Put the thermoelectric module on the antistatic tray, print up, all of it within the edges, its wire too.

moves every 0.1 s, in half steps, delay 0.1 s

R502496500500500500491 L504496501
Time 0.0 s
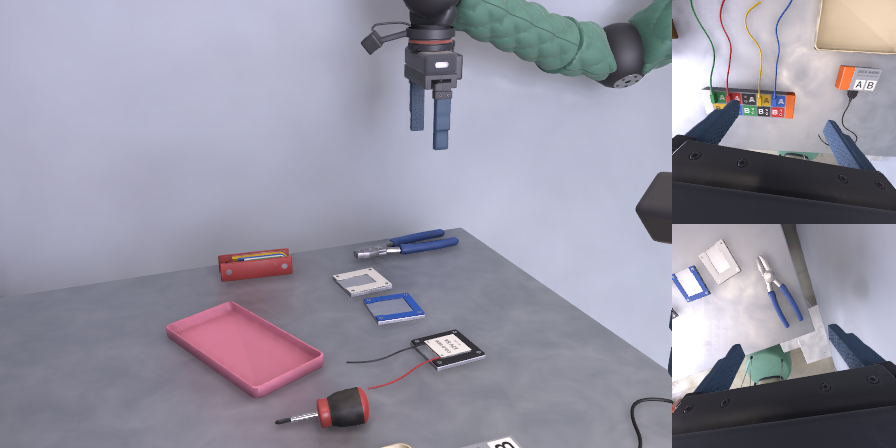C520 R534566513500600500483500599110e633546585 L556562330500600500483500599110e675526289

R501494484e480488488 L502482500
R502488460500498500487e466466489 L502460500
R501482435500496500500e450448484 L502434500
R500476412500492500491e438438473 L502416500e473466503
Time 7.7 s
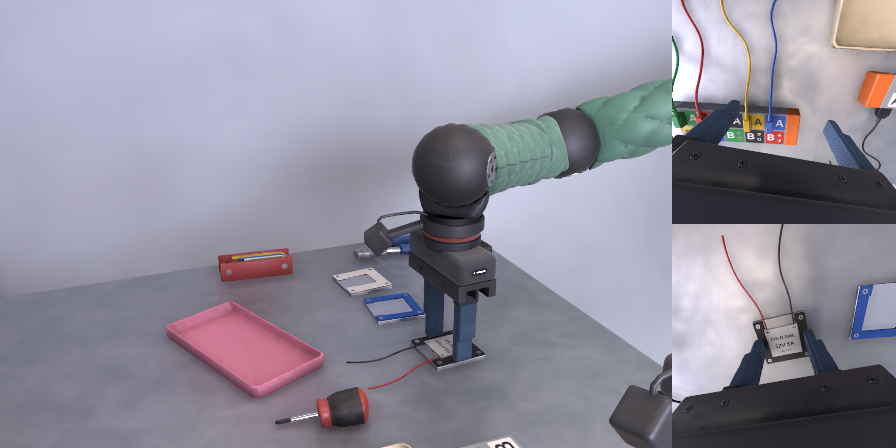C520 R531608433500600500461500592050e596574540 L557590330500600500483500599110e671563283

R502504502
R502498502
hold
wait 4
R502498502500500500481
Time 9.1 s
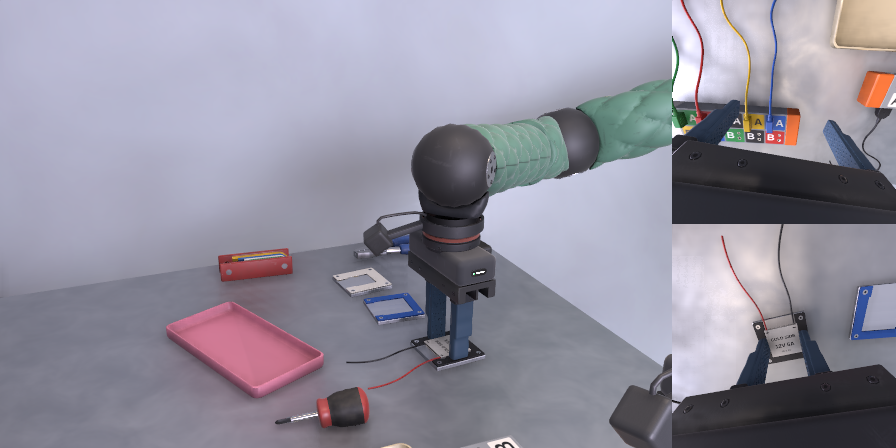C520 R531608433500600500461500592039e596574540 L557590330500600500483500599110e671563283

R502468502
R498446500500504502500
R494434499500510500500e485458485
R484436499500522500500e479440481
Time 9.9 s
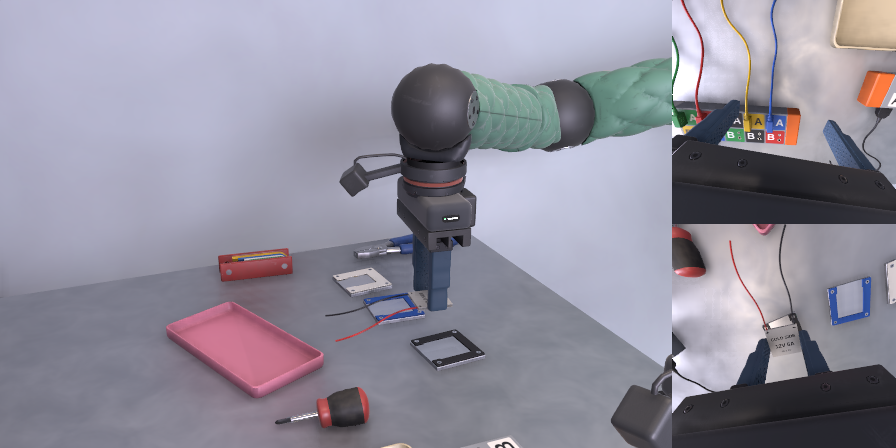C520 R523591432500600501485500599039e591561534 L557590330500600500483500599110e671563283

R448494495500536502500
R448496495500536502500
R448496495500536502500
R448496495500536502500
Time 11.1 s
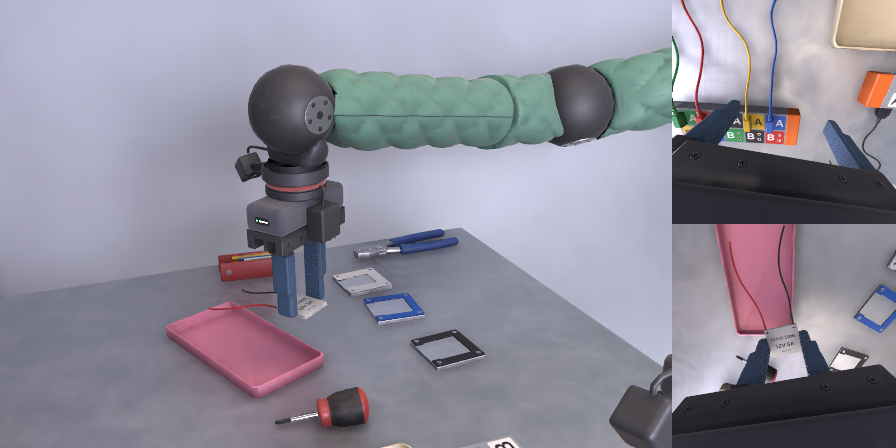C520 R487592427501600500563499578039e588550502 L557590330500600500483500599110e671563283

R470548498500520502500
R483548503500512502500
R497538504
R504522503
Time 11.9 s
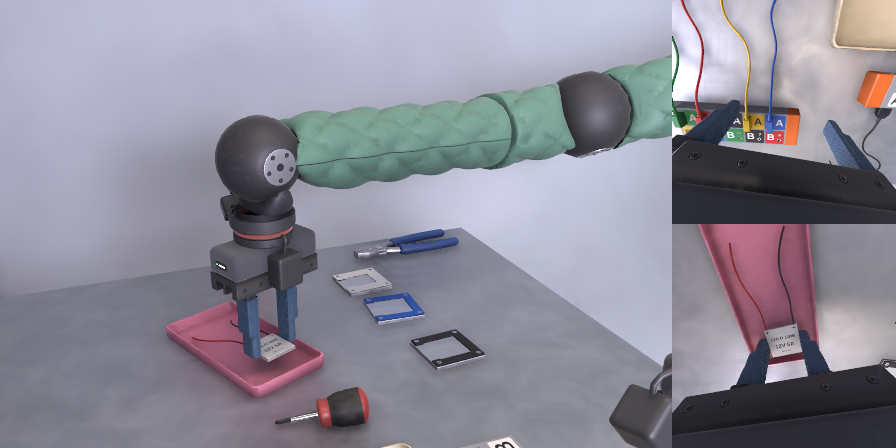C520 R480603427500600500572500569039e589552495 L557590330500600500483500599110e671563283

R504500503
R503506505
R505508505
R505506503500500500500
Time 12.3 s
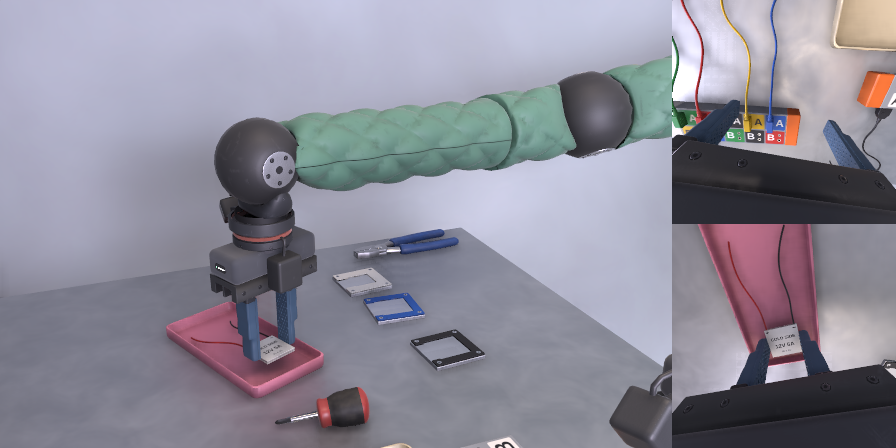C520 R480605427500600500572500569039e589553494 L557590330500600500483500599110e671563283

R504504503
R504506503
R505506505
R505506505
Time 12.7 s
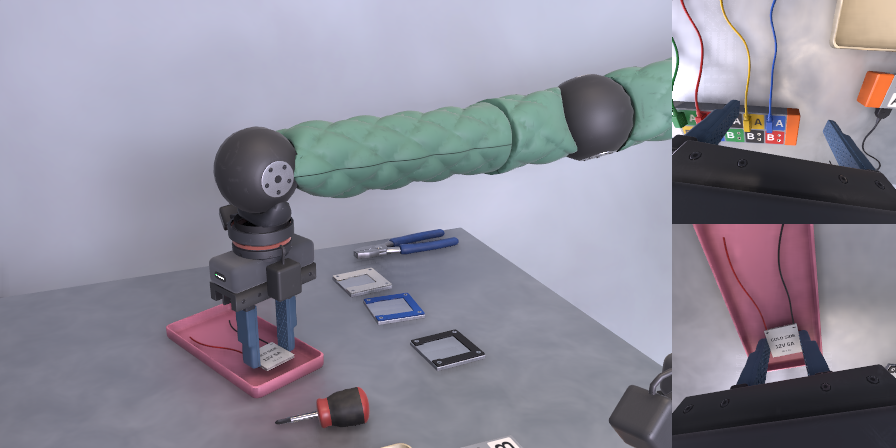C520 R480607427500600500572500569039e590553493 L557590330500600500483500599110e671563283

R505504503
R507502504
R507502504
R505502503
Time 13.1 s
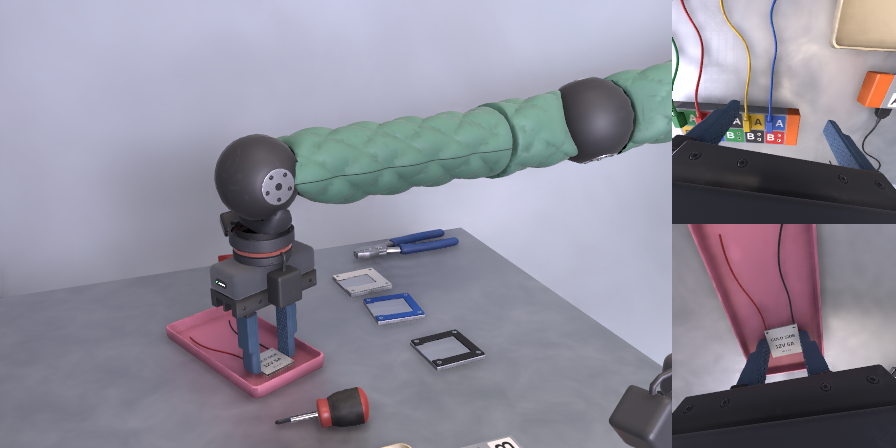C520 R480608427500600500572500569039e590554494 L557590330500600500483500599110e671563283

R507494506
R505494503
hold
R506496501
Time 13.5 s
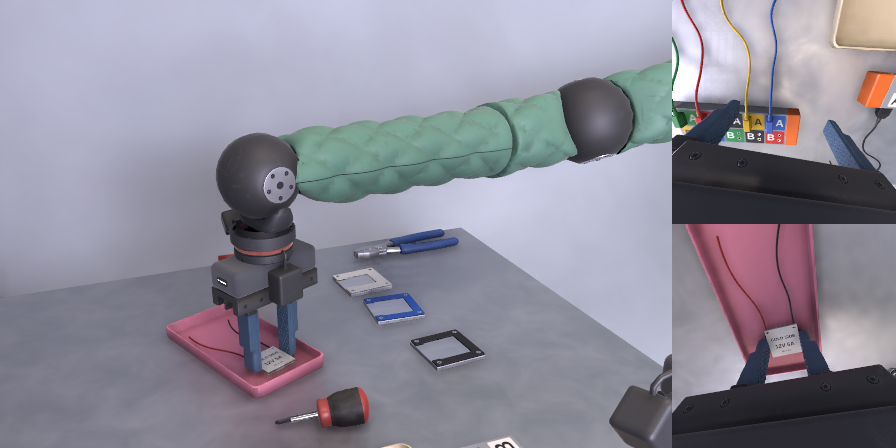C520 R480608427500600500572500569039e590554493 L557590330500600500483500599110e671563283

hold
hold
R506496501500500500512
hold
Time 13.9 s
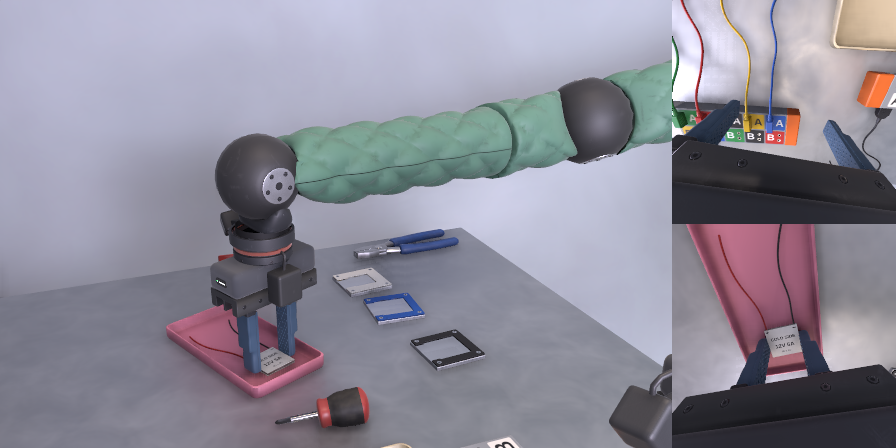C520 R480608427500600500572500569039e590554493 L557590330500600500483500599110e671563283

hold
hold
hold
R505484503
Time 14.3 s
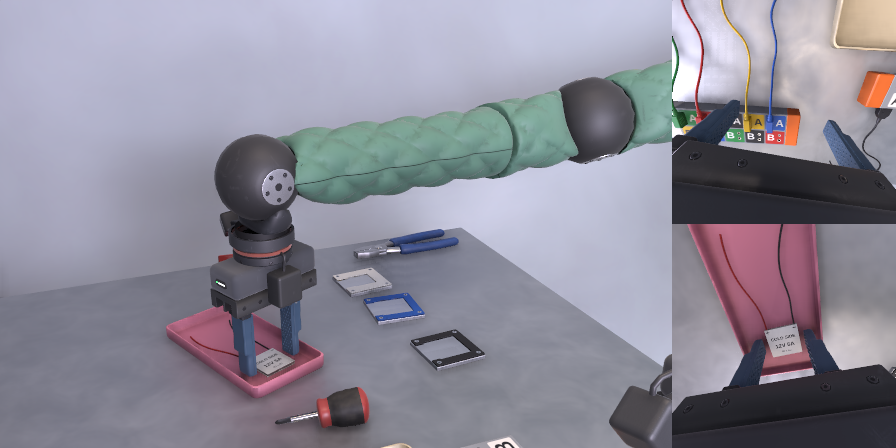C520 R480608427500600501572499569051e590554493 L557590330500600500483500599110e671563283

R505470503498500500505
R505450503
R505432503500500500527
R506418501
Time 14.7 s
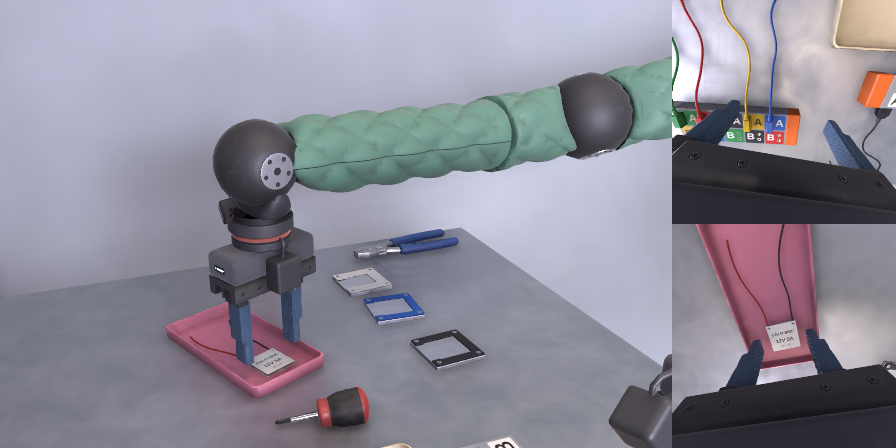C520 R480601427500600500572500569066e589550494 L557590330500600500483500599110e671563283

R506410501500500500533
R505420503
R505436503
R505460503
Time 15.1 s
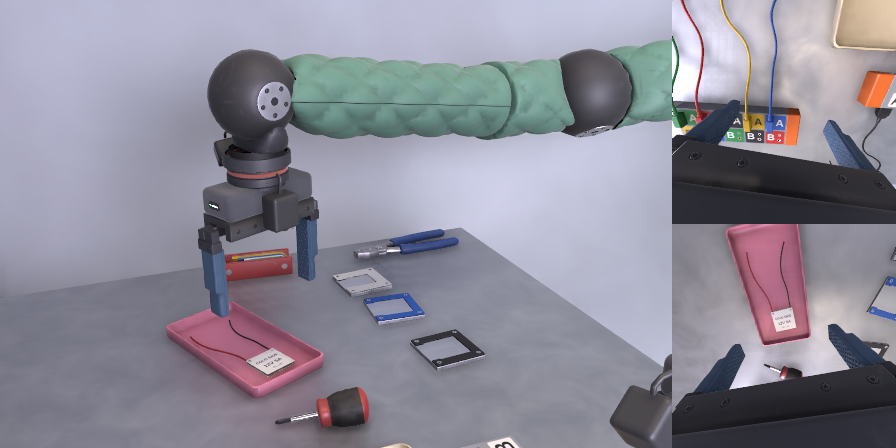C520 R480584427500600501572499569110e588542494 L557590330500600500483500599110e671563283

hold
R505496503
hold
hold
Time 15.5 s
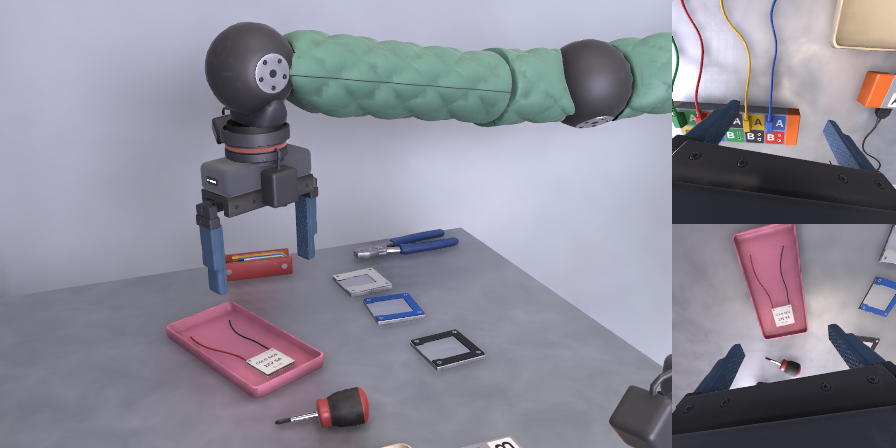C520 R480581427500600501572499569110e588541494 L557590330500600500483500599110e671563283

hold
hold
hold
hold
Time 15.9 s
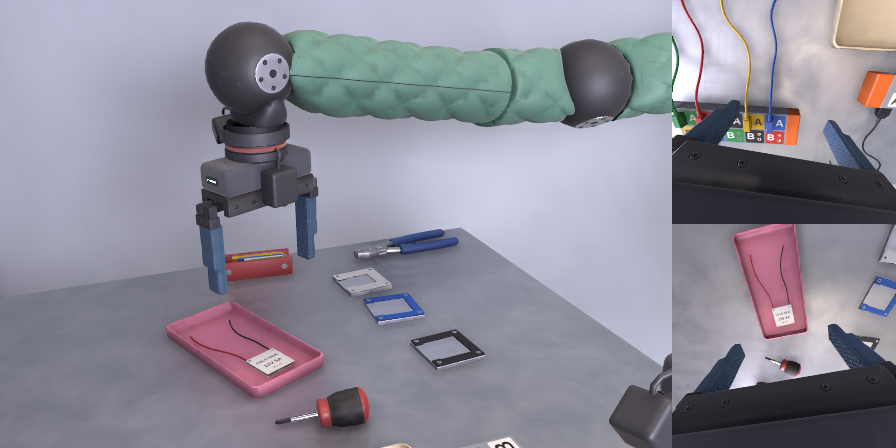C520 R480581427500600501572499569110e588541494 L557590330500600500483500599110e671563283

hold
hold
hold
hold
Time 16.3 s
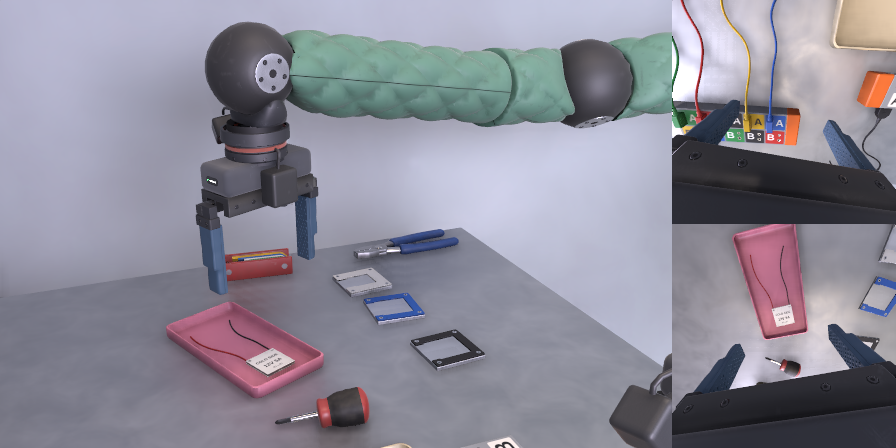C520 R480581427500600501572499569110e588541494 L557590330500600500483500599110e671563283

done
